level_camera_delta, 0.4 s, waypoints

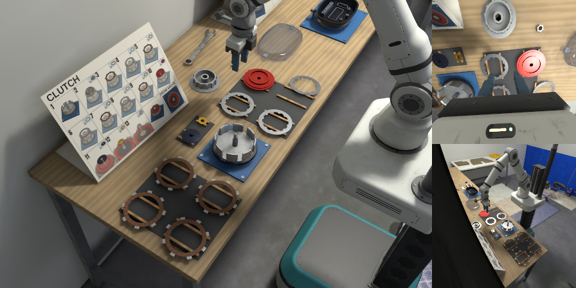R 95 970 1132, 0 100 0, 55 0 83, 42. Base. Camera 1118, 1 77 63, 100 -2 0

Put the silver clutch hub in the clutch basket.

R385604571500499501500
